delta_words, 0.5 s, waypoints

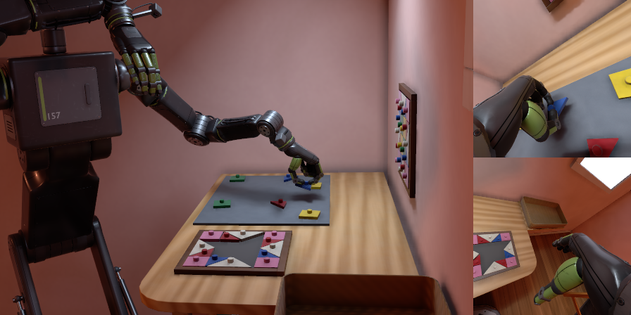R -212 114 1228, 0 100 0, 56 0 -83, 96, tips 15 -12 123, 21 106 124, 4 106 125, -13 107 122, -28 104 102. L 188 476 1615, -1 100 1, -100 -1 -4, 3, tips 18 -33 106, 18 -58 108, 6 -44 67, -10 -41 60, -21 -41 54. Base. Camera 1311, -1 23 97, 100 6 0

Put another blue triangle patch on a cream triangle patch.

R right 0 tipaway 0 L left 62 up 2 near 116 cw 34 close 3t500499499i500503499m500500500r500500500l500500500 B500500500
